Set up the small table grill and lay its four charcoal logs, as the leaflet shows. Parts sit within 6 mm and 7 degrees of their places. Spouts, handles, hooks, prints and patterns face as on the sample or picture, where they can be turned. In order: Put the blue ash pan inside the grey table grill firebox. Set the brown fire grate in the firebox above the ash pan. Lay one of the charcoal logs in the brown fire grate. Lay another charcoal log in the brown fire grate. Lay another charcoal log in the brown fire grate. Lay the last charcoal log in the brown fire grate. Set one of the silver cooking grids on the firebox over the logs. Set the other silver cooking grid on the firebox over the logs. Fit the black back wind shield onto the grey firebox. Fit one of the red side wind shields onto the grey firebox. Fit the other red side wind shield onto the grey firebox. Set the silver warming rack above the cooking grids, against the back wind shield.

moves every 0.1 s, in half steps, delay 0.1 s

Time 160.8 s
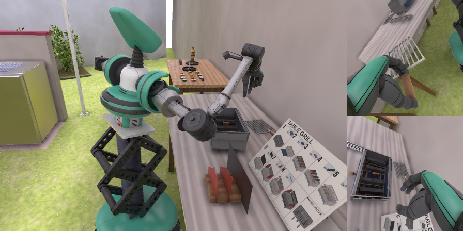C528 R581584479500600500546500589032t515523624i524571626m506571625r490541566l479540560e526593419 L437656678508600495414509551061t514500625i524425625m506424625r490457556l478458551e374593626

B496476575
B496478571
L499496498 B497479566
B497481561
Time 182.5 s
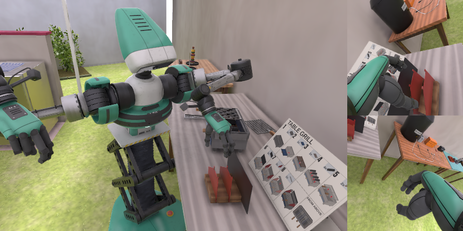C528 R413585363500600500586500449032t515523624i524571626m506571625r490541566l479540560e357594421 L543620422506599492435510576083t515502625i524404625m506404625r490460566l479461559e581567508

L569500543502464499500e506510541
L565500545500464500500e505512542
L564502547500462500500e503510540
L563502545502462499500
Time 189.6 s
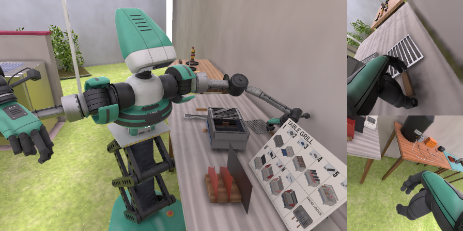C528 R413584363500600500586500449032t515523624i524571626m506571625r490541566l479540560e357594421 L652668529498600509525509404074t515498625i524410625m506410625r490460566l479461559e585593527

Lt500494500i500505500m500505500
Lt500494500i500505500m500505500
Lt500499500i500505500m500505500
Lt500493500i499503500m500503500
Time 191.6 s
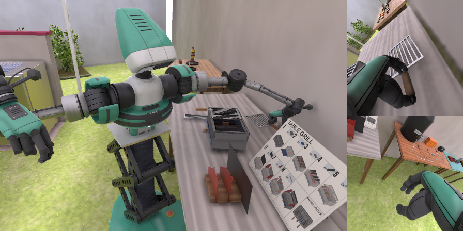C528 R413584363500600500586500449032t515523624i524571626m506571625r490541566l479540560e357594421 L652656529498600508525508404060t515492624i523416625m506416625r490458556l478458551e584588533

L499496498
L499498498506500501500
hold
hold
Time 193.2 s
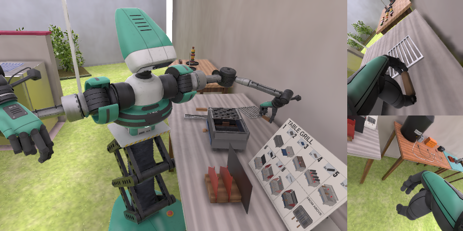C528 R413584363500600500586500449032t515523624i524571626m506571625r490541566l479540560e357594421 L642649543498600509525509404060t515492624i523416625m506416625r490458556l478458551e576590554

L488490517
L486492518e489500519
L485492517e489496519
L485486519e486496521
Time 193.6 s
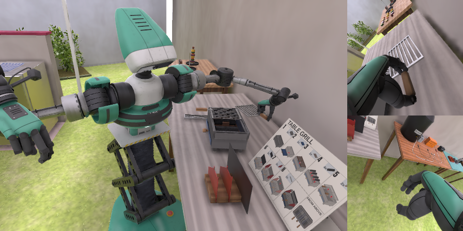C528 R413584363500600500586500449032t515523624i524571626m506571625r490541566l479540560e357593421 L639647547498600509525509404060t515492624i523416625m506416625r490458556l478458551e574591558

L479480529
Re499502498 L478480530e481474525
L484482522
L491488512
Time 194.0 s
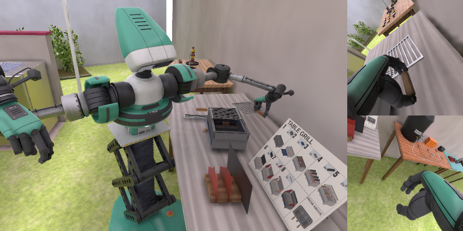C528 R414584363500600500586500449032t515523624i524571626m506571625r490541566l479540560e357593421 L635644553498600509525510404060t515492624i523416626m506416625r490458556l478458551e570588564

Lt502458490i499523496r500499500
hold
hold
hold
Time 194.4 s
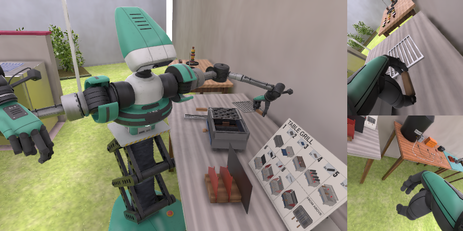C528 R414585363500600500586500449032t515523624i524571626m506571625r490541566l479540560e357593421 L635644553498600509525509404060t514492624i524417625m506416625r490457556l478458551e569587565

L498496501 B500500502
B498501508
B495502517
B493504527
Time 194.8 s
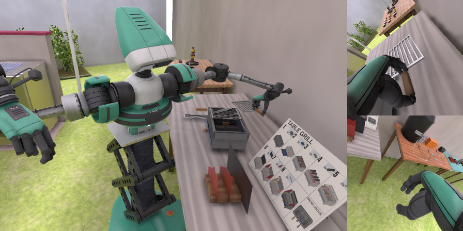C528 R416585362500600500587500451032t515523624i524571626m506571625r490541566l479540560e357593420 L634643557497600509527510404060t514492624i524417625m506416625r490457556l478458551e568587567

B490505536
B488506545
B486507552
Lt505458490 B484508560
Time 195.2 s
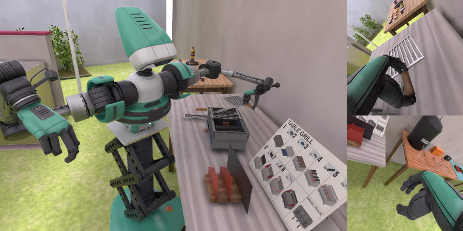C528 R431584363500600500592500461032t515523624i524571626m506571625r490541566l479540560e365593415 L625644582496600509538510408060t514492624i524417625m506416625r490457556l478458551e560587582

B482508566
B481509572
B479509575
B478510579
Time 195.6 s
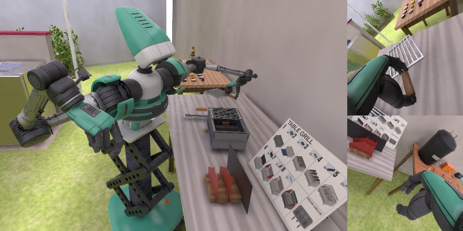C528 R457584369500600500598500481032t515523624i524571626m506571625r490541566l479540560e382593406 L603643622495600508556510417060t515492624i524417625m506416625r490457556l478458551e540587608

B478510581
L497496500 B478510582
B478509581
B479509579
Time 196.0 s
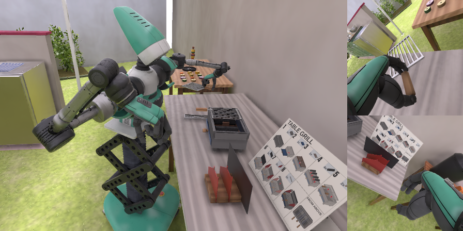C528 R486584383500600500600500505032t515523624i524571626m506571625r490541566l479540560e404593400 L566644664493600506574509433060t515492624i524417625m506416625r490457556l478458551e509587635

B479509576
B480509573
B482509568
B484508562
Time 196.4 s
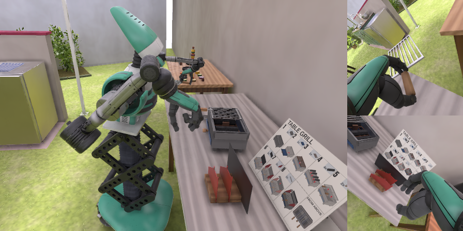C528 R509584401500600500596500528032t515523624i524571626m506571625r490541566l479540560e425593400 L523644693492600504587509452060t515492624i524417625m506416625r490457556l478458551e474587652

B485507555
B487506548
B490505539
B492504530
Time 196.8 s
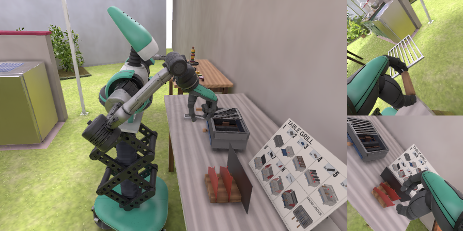C528 R523584417500600500590500543032t515523624i524571626m506571625r490541566l479540560e441593403 L490644707491600503594509466060t515492624i524417625m506416625r490457556l478458551e446587659

B495503520
B497502511
hold
hold
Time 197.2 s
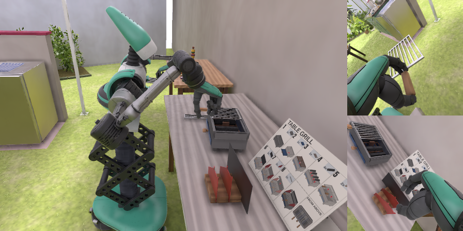C528 R527584423500600500588500547032t515523624i524571626m506571625r490541566l479540560e447593405 L479644711491600503595509471060t515492624i524417625m506416625r490457556l478458551e435587661

hold
hold
hold
L502496499
L504496495502504503500
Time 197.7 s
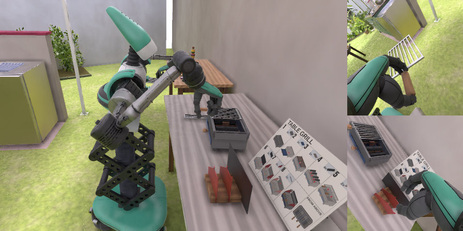C528 R527584423500600500588500547032t515523624i524571626m506571625r490541566l479540560e447593405 L479644711491600503595509471060t515492624i524417625m506416625r490457556l478458551e435587661

L508494491502508503500
L511492489500510503500
L516492485500512503500
L521492481501516502500
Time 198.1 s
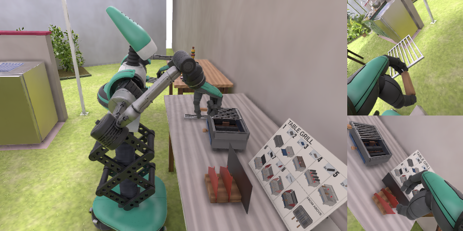C528 R527584423500600500588500547032t515523624i524571626m506571625r490541566l479540560e447593405 L481643709491600503593509466060t515492624i524417625m506416625r490457556l478458551e434587661

L524490476501522502500
L528488471501524504500
L533486467501526504500
L536486465501528502500
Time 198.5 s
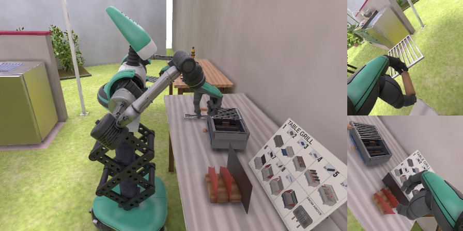C528 R527584423500600500588500547032t515523624i524571626m506571625r490541566l479540560e447593405 L487642704492600505587509451060t515492624i524417625m506416625r490457556l478458551e434587661

L535488463501530502500
L533488464500530503500
L533488464501528502500
L533488462501528502500
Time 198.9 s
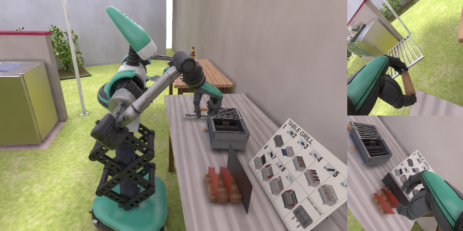C528 R527584423500600500588500547032t515523624i524571626m506571625r490541566l479540560e447593405 L494640696493600505574509433060t515492624i524417625m506416625r490457556l478458551e433586661

L532488460501530502500
L531486461501530502500
L529486460501528502500
L531488458501528502500
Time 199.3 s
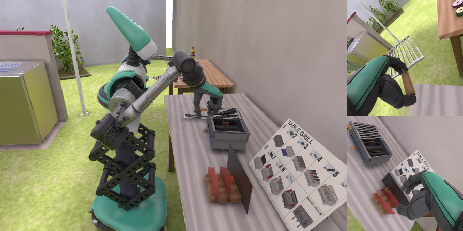C528 R527584423500600500588500547032t515523624i524571626m506571625r490541566l479540560e447593405 L501638688495600506557508419060t515492624i524417625m506416625r490457556l478458551e434586661

L531488458501530502500
L528488458503530500500
L528486458503528500500
L527486456501528502500
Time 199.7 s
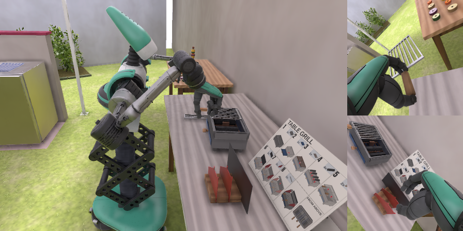C528 R527584423500600500588500547032t515523624i524571626m506571625r490541566l479540560e447593405 L508636679497600507538508408060t515492624i524417625m506416625r490457556l478458551e434586661

L527486456501530502500
L526488455503530500500
L526488455503530500500
L525488453503528500500
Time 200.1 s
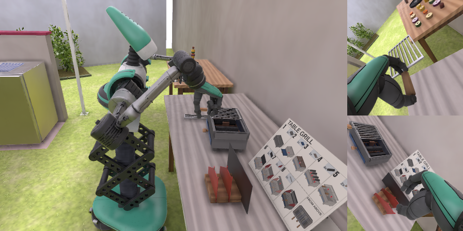C528 R527584423500600500588500547032t515523624i524571626m506571625r490541566l479540560e447593405 L514634669498600507517507402060t515492624i524417625m506416625r490457556l478458551e436586661

L525486453503528500500
L522486453503530500500
L522488453503530500500
L520488451502528499500
